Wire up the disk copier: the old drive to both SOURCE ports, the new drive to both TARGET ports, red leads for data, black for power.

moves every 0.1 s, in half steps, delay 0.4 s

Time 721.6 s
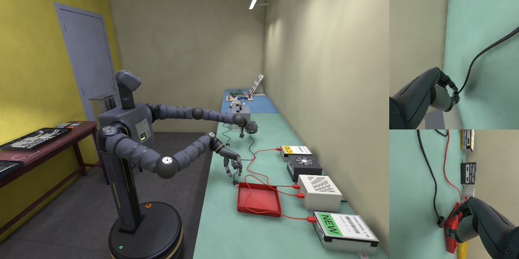C522 R541646455506570428600501509016t515525625i515569626m506544574r490540566l478539559e463613425 L593645584507570571401500510002t512466623i517443624m507455563r490457556l478458551e497605593

hold
hold
hold
R499500503
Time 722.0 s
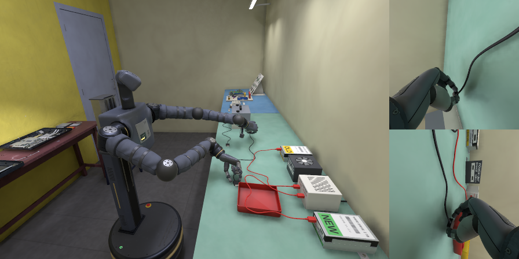C522 R541652455505569428600500507016t515525625i515569626m506544574r490540566l478539559e462615426 L593645584507570571401500510002t512466623i517443624m507455563r490457556l478458551e497605593

Rt500505500i500495500
R499500503t500506500i500494500
Ri500494500
Rt500505500i500494500
Rt501505500i501494500
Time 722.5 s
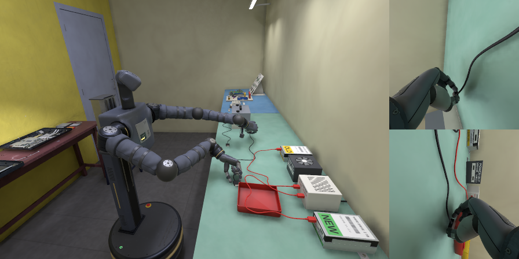C522 R541653455506569428600500507015t515525625i515568626m506544574r490540566l478539559e462615426 L593645584507570571401500510002t512466623i517443624m507455563r490457556l478458551e497605593

Rt501505500i501493500
Rt500505500i501492500
Rt500505500i501492500
Rt500505500i501492499
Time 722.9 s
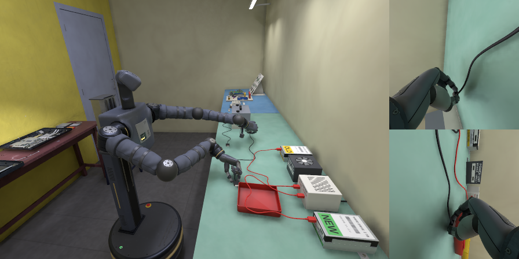C522 R541653455506569428600500507005t515532625i515561626m506544574r490540566l478539559e462615426 L593645584507570571401500510002t512466623i517443624m507455563r490457556l478458551e497605593

Rt500504498i501492497
Rt501509497i502489496m500500497r500500497l501501498
Rt501510496i502488496
Rm500500497r500500497l501501497
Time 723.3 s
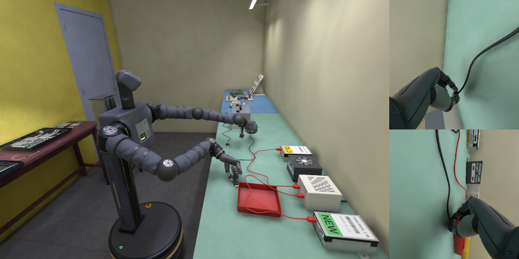C522 R541653455506569428600500507000t515535625i516556627m506544574r490540566l478539559e462615426 L593645584507570571401500510002t512466623i517443624m507455563r490457556l478458551e497605593

Rm500500497r500500497
Rt501510497i502489496m500500497r500500497l501500498
Rm500500497r500500497l500500498
Rt501511497i502488496m500500497r500500497l500500498
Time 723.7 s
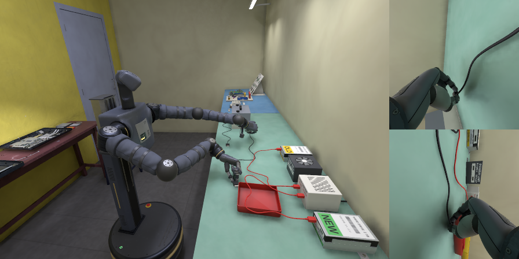C522 R541653455506569428600500507001t515534625i516556626m507544572r490540564l479540557e462615426 L593645584507570571401500510002t512466623i517443624m507455563r490457556l478458551e497605593

Rm500500497l500500498
Rm500500497r500501497l500501498
hold
Rm500500497l500501498
Rt502514495i503485494m500501498r500501499l500501499
Rt503525490i505474488m500501500r500501500
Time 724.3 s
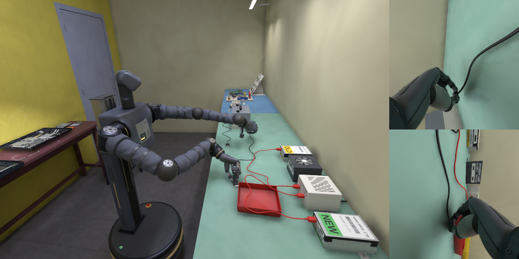C522 R541653455506569428600500507001t514534625i516556626m507544567r490540559l479540554e462615426 L593645584507570571401500510002t512466623i517443624m507455563r490457556l478458551e497605593

R499498498t505536482i508464479m500500501 L500496500
R500484500t505537481i507462478m499500500r499501500e502486495 L500482500
R500466500t505535484i507465481m500500499r499501499 L500466500
R500452500t505527489i505473487m500501498r500501498l500500499 L498454501t507469485i505529484
R498450501500498500500t505519494i503481492r500501498 L497452499500502500500
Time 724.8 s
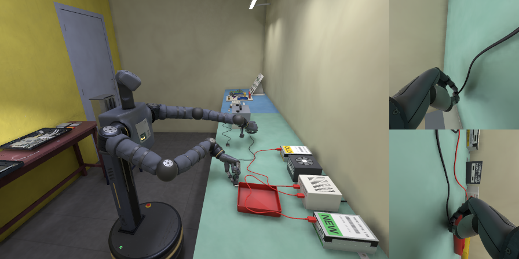C522 R541652455506569428600500507001t514534625i516556626m507545563r490542557l478542551e462615426 L593645584507570571401500510002t512466623i517443624m507455563r490457556l478458551e497605593

R499448503500490500500 L492458491500512500500
R499448509500482500500 L485466480500522500500
R499446513500476500500 L478468474500530500500
R497442514500474500500 L475466472500534500500
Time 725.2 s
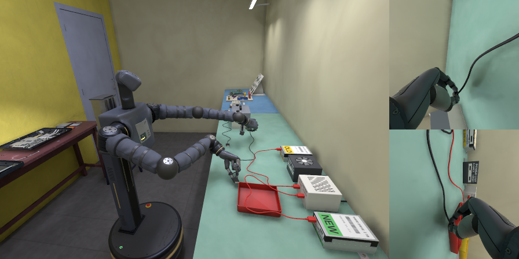C522 R541647455505569428600500507001t512534625i517555626m506545563r490543556l478542551e463612425 L593639584507570571401500510002t512466623i517443624m507455563r490457556l478458551e497602593

R498448516500472500500e494470475 L471470467500536500500e480486545
R499456518500470500500 L468476461500536500500
R498468520501470502500 L466482456500536500500
R499478522503470501500 L463488453500536500500
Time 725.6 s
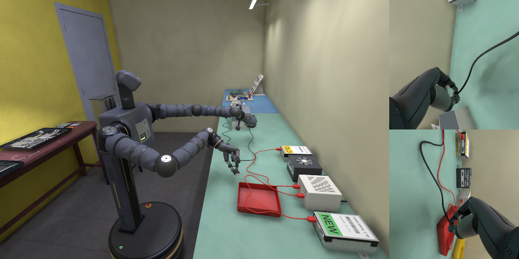C522 R541635457514569429598500519002t513533625i516554626m506546562r490543555l478542551e463607422 L591631580518569570403500525002t512466623i517443624m507455563r490457556l478458551e495600600

R499486524502470499500 L462492451500536500500
R499492524500470500500 L461496449498536501500
R499494524500470500500 L460496447499534503500
R499496524500470500500 L460496447501534502500
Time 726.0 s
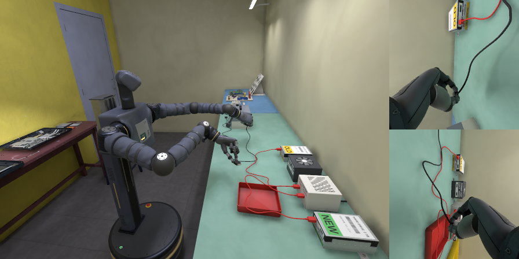C522 R541626461529569434592500540002t513533625i517554626m506546562r490543555l478542551e461602417 L585625571536569563413500550002t512466623i517443624m507455563r490457556l478458551e490598610

R499496524500470500500 L461494449500536500500
R499496524502470499500 L461494449500536500500
R499494524502470499500 L461496449500536500500e489494515
R501494523500470500500 L460496447498536501500e492490512
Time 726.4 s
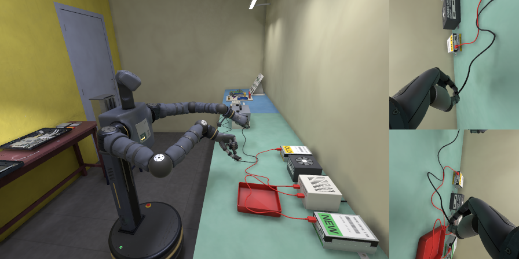C522 R542623468545570444578500562002t513533625i517554626m506546562r490543555l478542551e459602413 L576624558553569549432500574002t512466623i517443624m507455563r490457556l478458551e486598616

R501494523500470500500 L461494449498536501500
R501496523500470500500 L464496450500536500500
R501494523500470500500e497486493 L464496450500536500500
R501494523501470502500 L463496448501536502500
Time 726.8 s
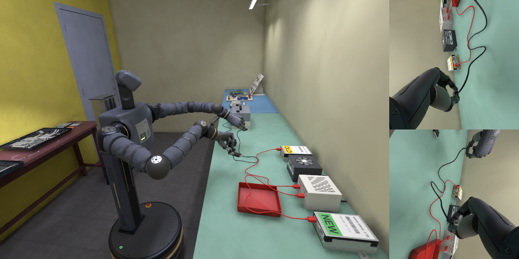C522 R542622473555570454565500576002t513533625i517554626m506546562r490543555l478542551e457602411 L569623548563569535452500588002t512466623i517443624m507455563r490457556l478458551e484598619

R501494523503472501500 L463496448501536502500
R501496523502472499500 L463496448498536501500
R500496522500472500500 L464494452498534501500
R501496517500476500500 L469496457500530500500
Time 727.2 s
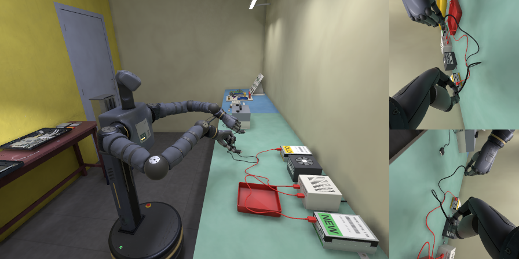C522 R543621479564569467546500589002t513533625i517554626m506546562r490543555l478542551e456600409 L561622536571569517477500597002t512466623i517443624m507455563r490457556l478458551e483597620

R501496513500482500500 L477496466500524500500
R500498511500488500500 L484498477500516500500
R501498506 L491498489500508500500
R501498502500498500500
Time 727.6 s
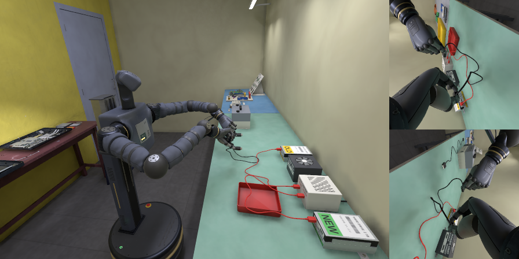C522 R543620485570570483524500597002t513533625i517554626m506546562r490543555l478542551e456599409 L552621523572569496506500600002t512466623i517443624m507455563r490457556l478458551e485596618

hold
hold
B501500500
B508500500
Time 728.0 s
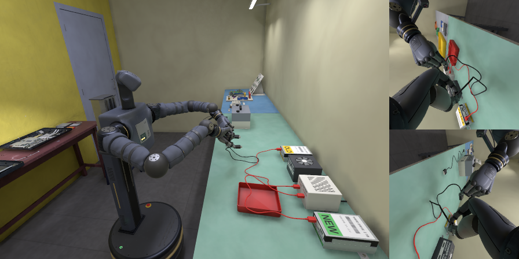C522 R544620487571570488516500599002t513533625i517554626m506546562r490543555l478542551e457598409 L549620519571569489516499599002t512466623i517443624m507455563r490457556l478458551e485596618

B521500500
R504504498 B536500500
B548500501
B555500501
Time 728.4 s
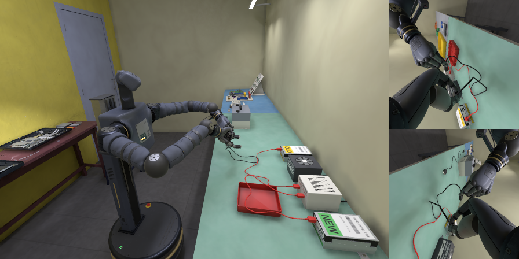C522 R544620487571570489516500599002t513533625i517554626m506546562r490543555l478542551e457598409 L549620519571569488516499599002t512466623i517443624m507455563r490457556l478458551e485596618

B558500501
B556500501
B550500501
B539500500
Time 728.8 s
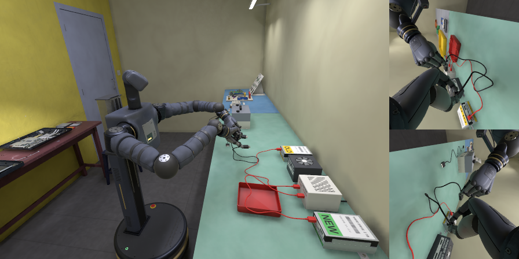C522 R557619483571570488516500599002t513533625i517554626m506546562r490543555l478542551e470598406 L562620515572569489516500599002t512466623i517443624m507455563r490457556l478458551e499596614

B525500500
B510500500
hold
hold
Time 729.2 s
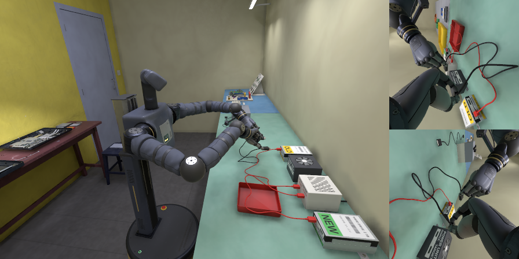C522 R581620478571570489516500599002t513533625i517554626m506546562r490543555l478542551e494598400 L586621510571569489516499599002t512466623i517443624m507455563r490457556l478458551e522596608

hold
hold
hold
hold
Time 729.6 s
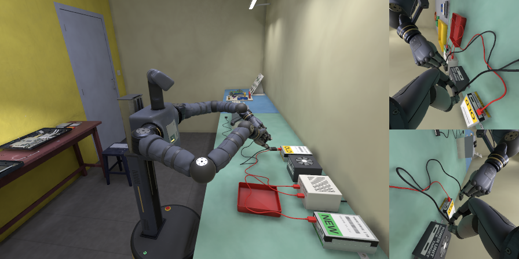C522 R587620476571570489516500599002t513533625i517554626m506546562r490543555l478542551e500599399 L592621508571569489516499599002t512466623i517443624m507455563r490457556l478458551e528596607

hold
R502512499 L514512496
R508524499 L530530494
R512534497 L539546490
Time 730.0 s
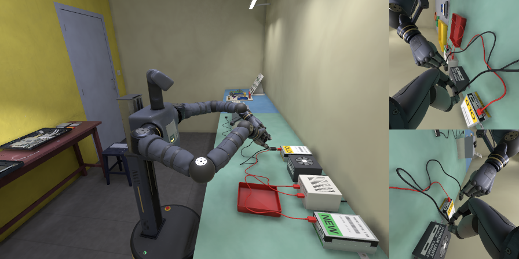C522 R587620476571570489516500599002t513533625i517554626m506546562r490543555l478542551e500598399 L592621508571569489516499599002t512466623i517443624m507455563r490457556l478458551e528596607

R512538497 L540550492498500501500
R507532497 L528544495
R506522499499502498500 L516534497
L506518498
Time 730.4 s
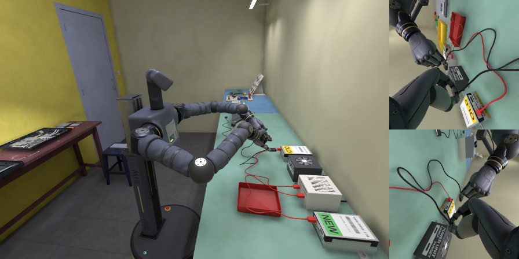C522 R587622476571570489516500599002t513533625i517554626m506546562r490543555l478542551e500600399 L595623508571569489516499599002t512466623i517443624m507455563r490457556l478458551e529598605

R500502500500500500500
hold
hold
hold
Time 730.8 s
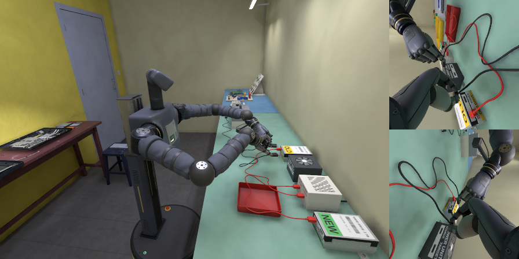C522 R590629475571569488517500599002t513533625i517554626m506546562r490543555l478542551e500604400 L602633506571569488516500599002t512466623i517443624m507455563r490457556l478458551e531602602

hold
L506514498494494502500
L511528495489488505500
L515538494488484507500
L517540493488484507500
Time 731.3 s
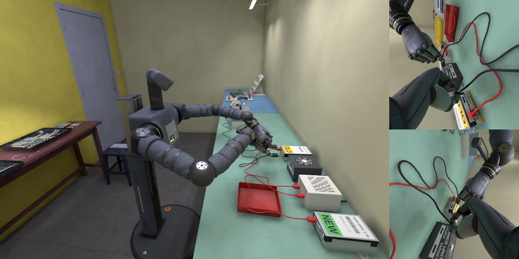C522 R590629475571569488516500599002t513533625i517554626m506546562r490543555l478542551e500604400 L601634506571569488516500599002t512466623i517443624m507455563r490457556l478458551e531602602

L522530491491488504500
L527516493494494502500
L518506497
hold
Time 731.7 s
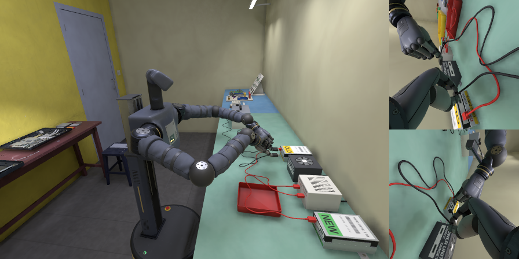C522 R590629475571569488516500599002t513533625i517554626m506546562r490543555l478542551e500604400 L604639505569571489508507599002t512466623i517443624m507455563r490457556l478458551e531606601

hold
hold
L500500500
hold
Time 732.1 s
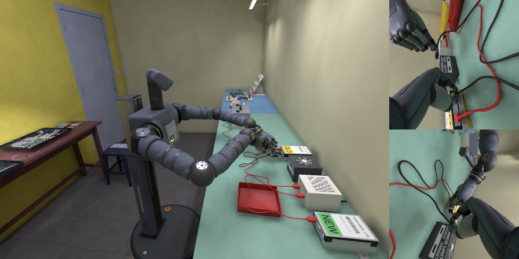C522 R590629475571569488516500599002t513533625i517554626m506546562r490543555l478542551e500603400 L608644504568573490503512599002t512466623i517443624m507455563r490457556l478458551e532609597

L501500497501500497500
L503500497
L506500498
L506500499502502499500
L507500501
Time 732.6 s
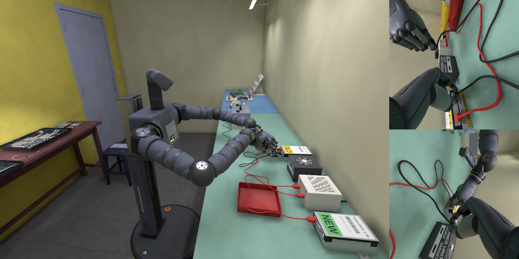C522 R590629475571569488516500599002t513533625i517554626m506546562r490543555l478542551e500604400 L608644504568572490503512599002t512466623i517443624m507455563r490457556l478458551e532609597

L509500501500502500500
L512500502499502498500
L512500502499502498500
hold
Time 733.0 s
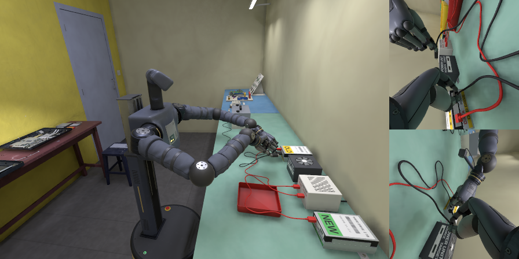C522 R590629475571569488516500599002t513533625i517554626m506546562r490543555l478542551e500604400 L609644504569572490504510599002t513466623i517443624m507455563r490457556l478458551e532609597

hold
L514502503
L518502501
L522502501
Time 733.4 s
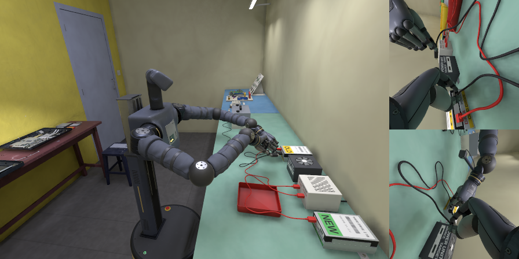C522 R589629475571569488516500599002t513533625i517554626m506546562r490543555l478542551e500604400 L609643504569571488505511599003t514467623i517443624m507455563r490457556l478458551e532609596

L523502503
L527502506
L530504505
L533504506
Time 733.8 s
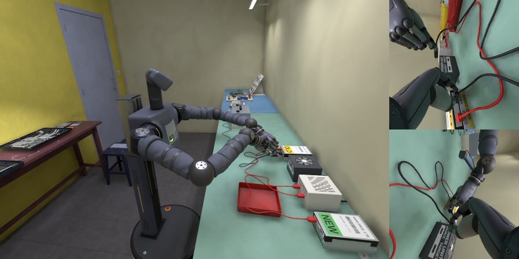C522 R589629475571569488516500599002t513533625i517554626m506546562r490543555l478542551e500604400 L610643503569572488506511599003t514467623i518443624m507455563r490457556l478458551e533609596

L533504506
L534504507
L527506506
Le503494497
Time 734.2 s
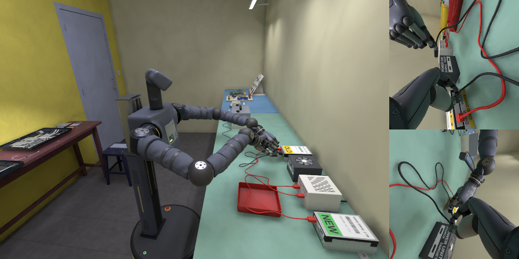C522 R589629475571569488516500599002t513533625i517554626m506546562r490543555l478542551e500604400 L610643503568572488506511599003t515467623i518443624m507455563r490457556l478458551e533609595

L527504506
hold
L525504507
L519502505
